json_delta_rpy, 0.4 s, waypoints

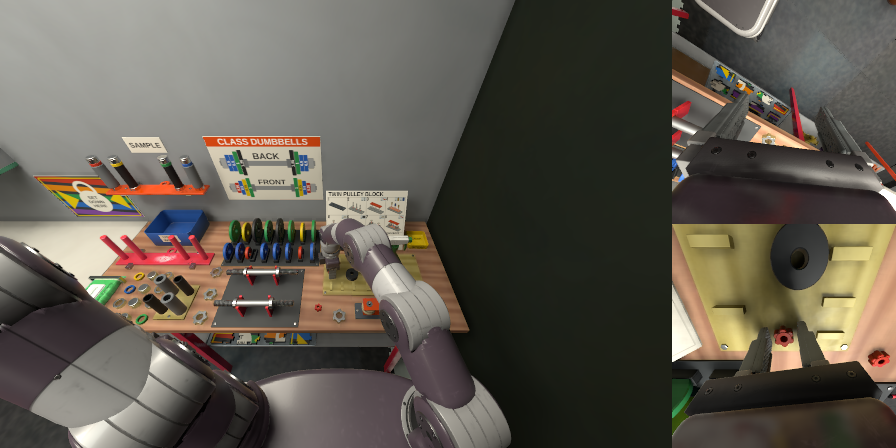R 537 17 766, 0 0 -100, -98 -18 0, 38. L 166 402 902, 0 -1 -100, -42 91 0, 94. Base. Camera 23 1 1541, 71 0 -70, 0 -100 0

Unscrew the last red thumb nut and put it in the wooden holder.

{"right": {"position": {"x": -5.9, "y": -6.6, "z": 27.0}, "rotation": {"roll": -0.1, "pitch": 0.1, "yaw": -0.5}, "grip": 0.62}, "left": {"position": {"x": 0.5, "y": 0.1, "z": -0.1}}, "base": {"forward": -0.2, "left": 0.0, "turn_left": 0.0}}
